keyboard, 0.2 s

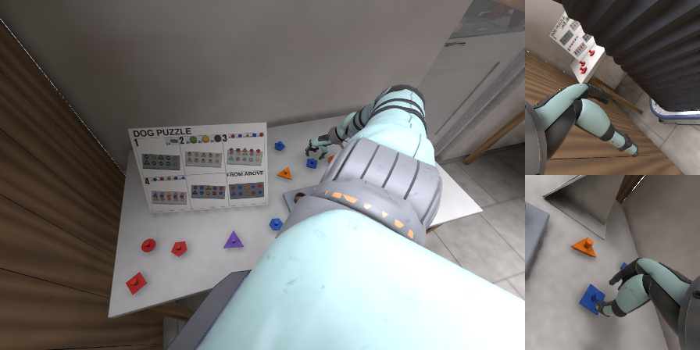R 226 655 593, 0 100 0, -94 0 35, 24, tips 13 14 104, 12 64 106, 5 37 62. L -241 660 -310, 0 100 0, 5 0 -100, 81, tips 13 10 103, 18 -89 104, 3 -90 105. Base. Head -55 52. Camera 1475, 2 80 60, 100 -2 0

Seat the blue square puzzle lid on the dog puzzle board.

R> d1 f18 w1 x14 thumb 0 11 0 index 1 -13 0
